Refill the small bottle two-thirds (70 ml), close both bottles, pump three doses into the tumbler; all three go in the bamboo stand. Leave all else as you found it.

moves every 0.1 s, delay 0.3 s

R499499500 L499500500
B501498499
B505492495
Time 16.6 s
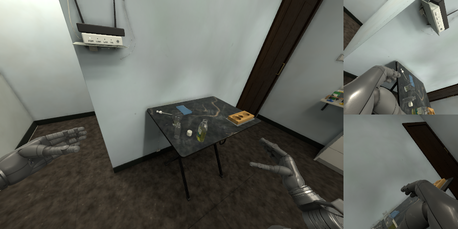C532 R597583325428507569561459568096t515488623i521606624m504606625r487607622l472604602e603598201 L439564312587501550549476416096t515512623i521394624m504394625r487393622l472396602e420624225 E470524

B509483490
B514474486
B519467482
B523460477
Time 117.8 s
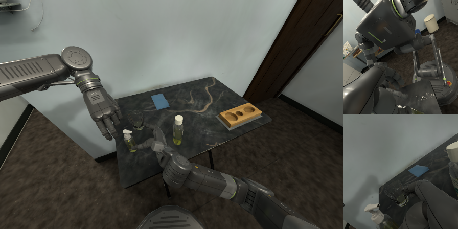C546 R471602321413540530531496595096t515488623i521604625m504606626r487607621l472601604e575619269 L450579309508599489433514573048t515485624i524422625m506422626r490460566l479461559e387533274 E497537

R496491534e486486520 L496496494497460494500e476514449
R496493527499501499500 L497497495497467495500
R497493518 L499496497498478497500
hold
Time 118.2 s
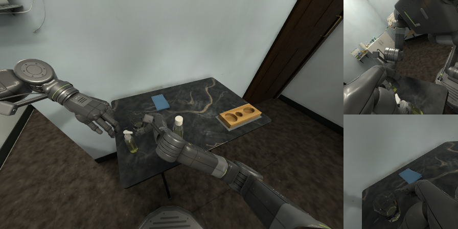C546 R473600336424556533540500592096t515488623i521604625m504606626r487607621l472601604e568612282 L448579308522597491405523519048t515485624i524422625m506422626r490460566l479461559e374537255 E497537

hold
L501499499500500500500
R501499499
hold
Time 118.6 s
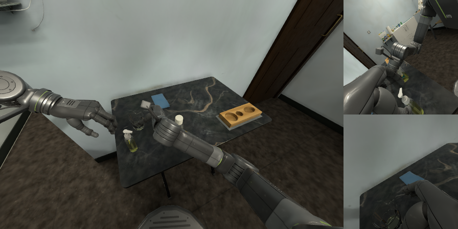C546 R472597344425557533540500592096t515488623i521604625m504606626r487607621l472602604e565608285 L447577306529596497405528486048t515485624i524422625m506422626r490460566l479461559e369541243 E497537

hold
hold
hold
hold
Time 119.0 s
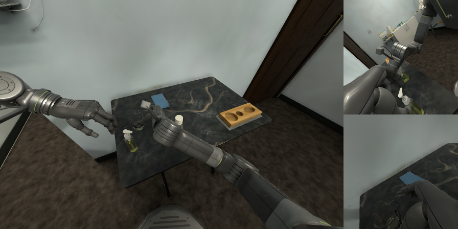C546 R472597344425557533540500592096t515488623i521604625m504606626r487607621l472602604e565608285 L447577306529596497405528486048t515485624i524422625m506422626r490460566l479461559e369541243 E497537

hold
hold
hold
hold
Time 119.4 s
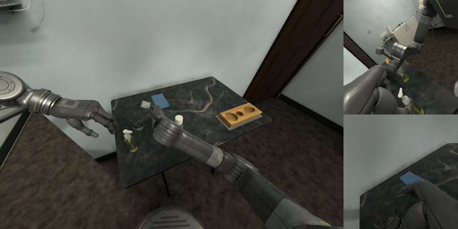C546 R472597344425557533540500592096t515488623i521604625m504606626r487607621l472602604e565609285 L447577306529596497405528486048t515485624i524422625m506422626r490460566l479461559e369541243 E497537

hold
hold
hold
hold
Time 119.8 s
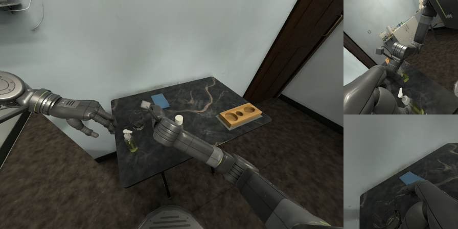C546 R472597344425557533540500592096t515488623i521604625m504606626r487607621l472602604e565609285 L447577306529596497405528486048t515485624i524422625m506422626r490460566l479461559e369541243 E497537

hold
hold
hold
hold
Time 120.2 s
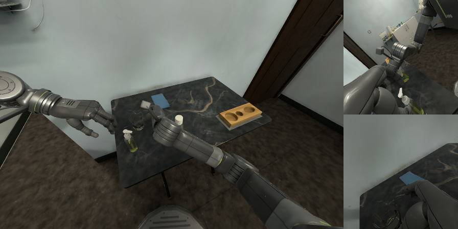C546 R472597344425557533540500592096t515488623i521604625m504606626r487607621l472602603e565609285 L447577306529596497405528486048t515485624i524422625m506422626r490460566l479461559e369541243 E497537

hold
hold
hold
hold
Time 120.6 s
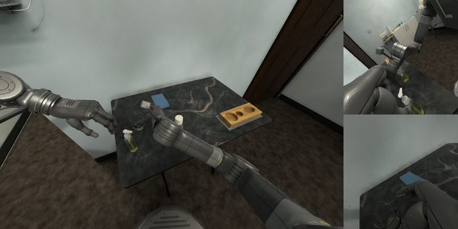C546 R472597344425557533540500592096t515488623i521604625m504606626r487607621l472603603e565609285 L447577306529596497405528486048t515485624i524422625m506422626r490460566l479461559e369541243 E497537

hold
hold
hold
hold
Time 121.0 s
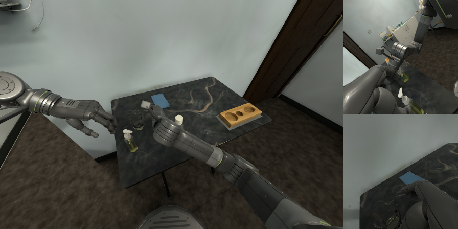C546 R472597344425557533540500592096t515488623i521604625m504606626r487607621l472603603e565609285 L447577306529596497405528486048t515485624i524422625m506422626r490460566l479461559e369541243 E497537

hold
hold
hold
hold
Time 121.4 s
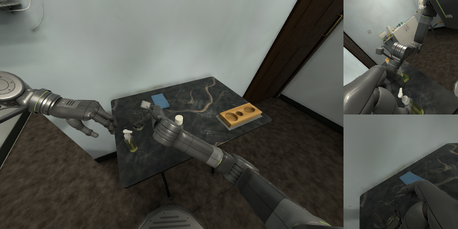C546 R472597344425557533540500592096t515488623i521604625m504606626r487607621l472603603e565609285 L447577306529596497405528486048t515485624i524422625m506422626r490460566l479461559e369541243 E497537

hold
hold
hold
hold
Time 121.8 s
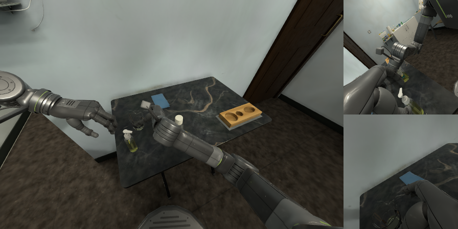C546 R472597344425557533540500592096t515488623i521604625m504606626r487607621l472603603e565609285 L447577306529596497405528486048t515485624i524422625m506422626r490460566l479461559e369541243 E497537

hold
hold
R492508503500500499500
R483516508
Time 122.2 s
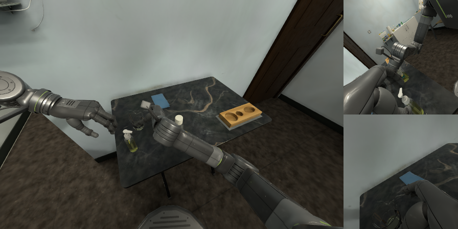C546 R472597344425557533540500592096t515488623i521604625m504606626r487607621l472603603e565609285 L447577306529596497405528486048t515485624i524422625m506422626r490460566l479461559e369541243 E497537

R476522510500499499500
R476522511e482500500
R478520509e482499501
R481515508
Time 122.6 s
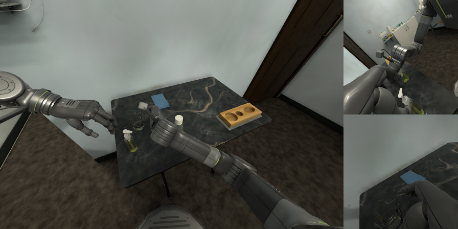C546 R469601346425557533540500592096t515488623i521604625m504606626r487607621l472603603e562609285 L447577306529596497405528486048t515485624i524422625m506422626r490460566l479461559e369541243 E497537

R488507504
R496502501
hold
hold
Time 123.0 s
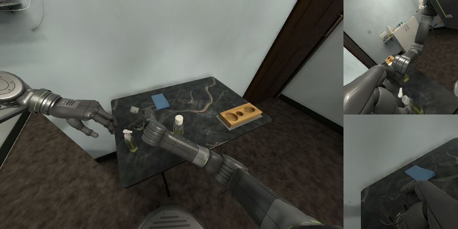C546 R459609350425558532539500592096t515488623i521604625m504606626r487607621l472603603e555609285 L447577306529596497405528486048t515485624i524422625m506422626r490460566l479461559e369541243 E497537

hold
hold
R501498500t500508502i500497501m500498500r500497500l500497501
Rt500510502i500495501m500496500r500495500l500496502
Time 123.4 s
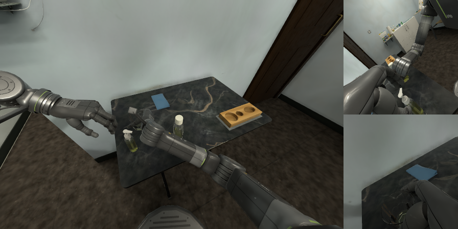C546 R458610350425558533540500592096t515488623i521604625m504606626r487607621l472603603e554609285 L447577306529596497405528486048t515485624i524422625m506422626r490460566l479461559e369541243 E497537

R501498500500500501500r500495500l500495502
Rt500506500i500499499m500496499r500495500l500495503
Ri500506498m500496499r500495500l500495502
Rt500503500m500496500r500495500l500495502
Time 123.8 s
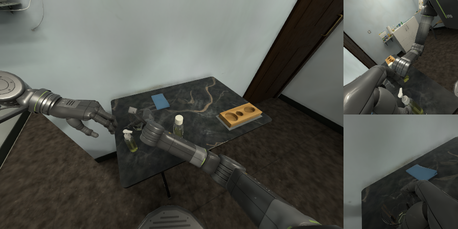C546 R458609350425558533540500592094t515494624i521601626m504604626r487604622l473599605e554609285 L447577306529596497405528486048t515485624i524422625m506422626r490460566l479461559e369541243 E497537

Rt500505500m500495500r500495500
Rt500505500m500494500r500495500l500493501
Rt500499500m500495500r500495500l500495501
Rt500498500m500495500r500495500l500496500 L501499500
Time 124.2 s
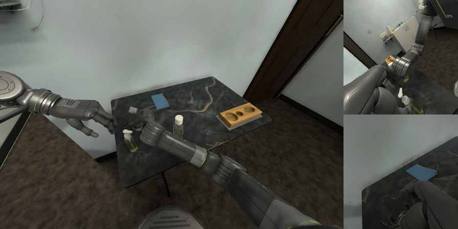C546 R458609350425557532540500592084t515500624i521599626m504599625r487598621l473592608e554609285 L447577306529596497405528486048t515485624i524422625m506422626r490460566l479461559e369541243 E497537

Rm500495500r500495500l500496500
Rm500495500r500495500
Rm500495500r500495500l499496500
Rm500495500r500495500l499497500
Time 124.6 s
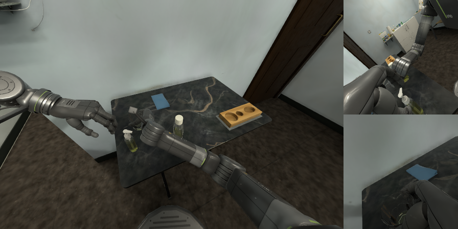C546 R458609350425557532540500592081t515501624i521600626m504593625r487592621l473585610e554609285 L447577306529596497405528486048t515485624i524422625m506422626r490460566l479461559e369541243 E497537

Rm500495500r500495500l500497500
Rm499500500r500499500
Rt500509501i500499500m500499500r500506500l500512499
Rt501518500i500495501m500497499
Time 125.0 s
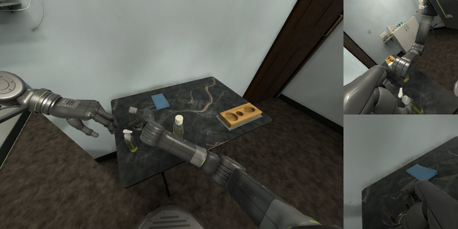C546 R458609350425557532540500592078t515500624i521600626m504587625r487586621l472580610e554609285 L447577306529596497405528486048t515485624i524422625m506422626r490460566l479461559e369541243 E497537

Rt501524500i500492502m500494500
Rm500493499
Rt501521499i500494501m500492499r500499500l500499500
Rm500491499
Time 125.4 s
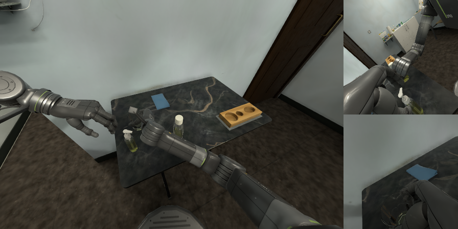C546 R458609350425557532540500592073t515503625i521597627m504586625r487588622l472589609e554609285 L447577306529596497405528486048t515485624i524422625m506422626r490460566l479461559e369541243 E497537

hold
Lt505498500i500496500m500499500
Lt530483498i501481498m500488502r500501505l500500501
Lt550461486i502460491m500464500r498491535l500501513
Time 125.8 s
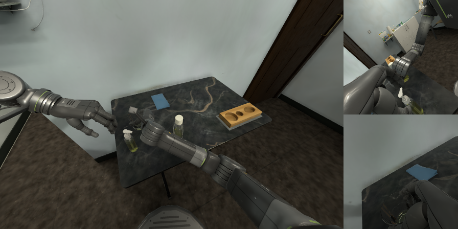C546 R458609350425557532540500592070t515506625i521595627m504587625r487589621l472590609e554609285 L447577306529596497405528486048t515485624i524422625m506422626r490460566l479461559e369541243 E497537

Lt549441468i503446478m499443489r494448554l493478540
Lt521432456i502458477m498441477r492404531l483435537
Lt490444461i501478484m499461477r494404497l479421515
Lt482467477i500492493m499482485l486439490
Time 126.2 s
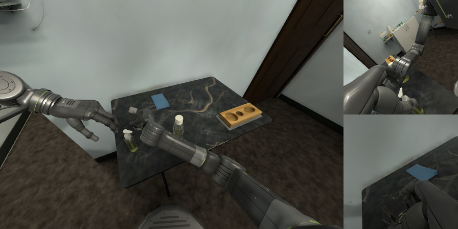C546 R458610350425557532540500592069t515506625i521595627m504587625r487589621l472590609e554609285 L447577306529596497405528486050t543471623i525403624m506408628r490462576l479462562e369541243 E497537

Lt488489493i498501501m500496496r500482486l496475486
Lt498506504i493522517m499520514r500504504l500495496
Rt499518499m501489499 Lt496521512i490555527m499568520r502549521l502521512
Lt486535513i493578521m501600489r506591501l511561509
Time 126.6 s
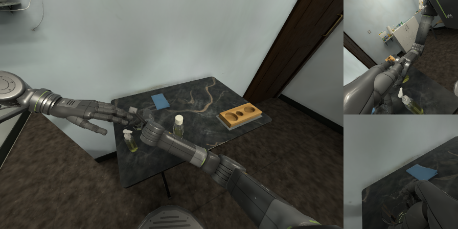C546 R458609350425557532540500592069t515506625i521595627m504587625r487589621l472590609e554609285 L447577306529596497405528486029t560399576i527361602m505349605r482360603l459387595e369541243 E497537

Lt473544504i497570507m502582459r507591463l517576479
Lt472538495i500542497m503542452r505554451l514556461
Lt478527494r502515466l509520463
Li500504499l504503484
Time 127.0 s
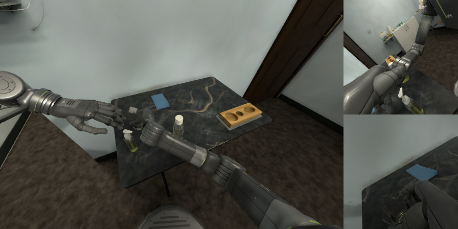C546 R458609350425557532540500592069t515506625i521595627m504587625r487589621l472590609e554609285 L447577306529596497405528486000t552415586i517409628m503415623r485406620l463406603e369541243 E497537

Lt493504497i500498501m500500497r500500494l501500494
R503494497 L503499500t498500498m500500499r500500495l500500496
R508487494500500499500 L505499503t499500498i500501500
R517483488500499499500 L508500506i500501500
